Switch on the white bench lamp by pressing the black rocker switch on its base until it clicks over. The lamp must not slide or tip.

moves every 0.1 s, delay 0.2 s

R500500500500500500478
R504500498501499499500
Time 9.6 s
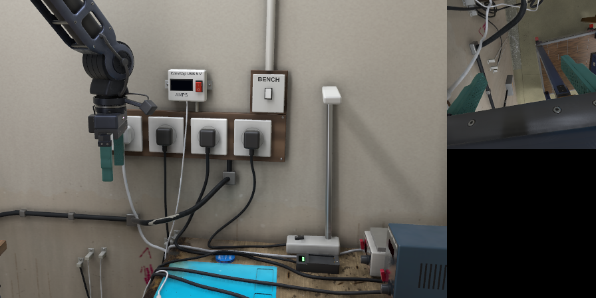C514 R443580503500600500502500400110e386433434

R511500495501496498460
R525500489502492496460
R539500483503489494460
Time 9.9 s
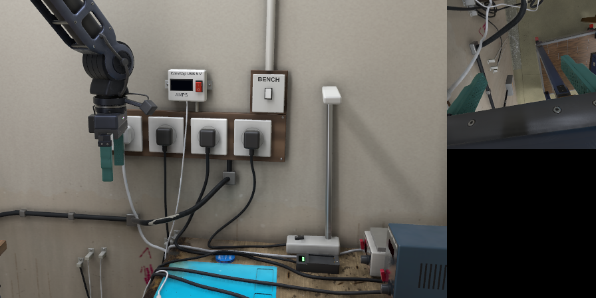C514 R444580503501600501503501400106e386433434

R552500478505486492460
R559500478506485491460
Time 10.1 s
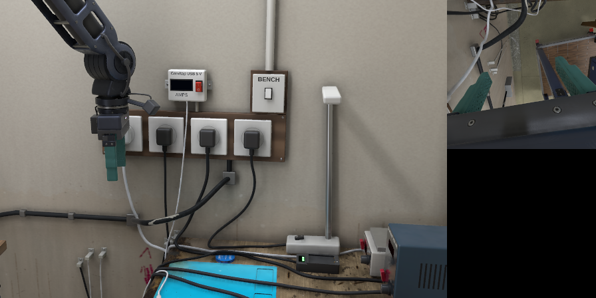C514 R450580500504600502509502400066e388433433

R564500479506485491477
R566501482505485491474
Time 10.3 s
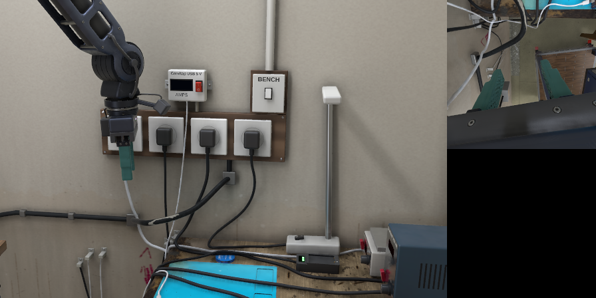C514 R459580497508599506518504402026e391434430

R568502485505485491500
R567503488505485491500
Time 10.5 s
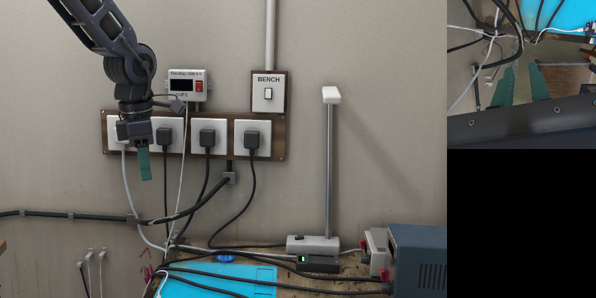C514 R467580494511599509524506403011e395434428

R568505491505485491500
R568505495505485490500
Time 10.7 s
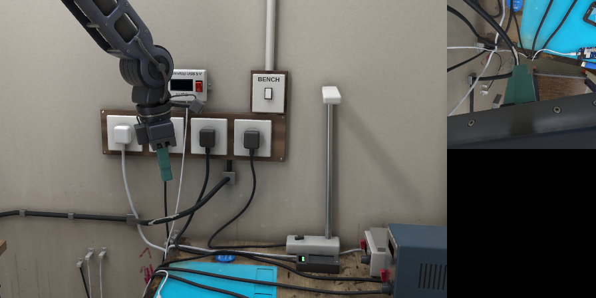C514 R479581491515598513533507406000e401436426

R569508499505485490500
R568510502506485490500
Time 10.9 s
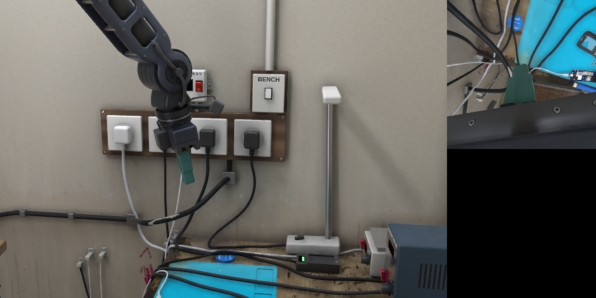C514 R490581490519597517542508409000e408439424

R567513506506484491500
R565516510506484491500
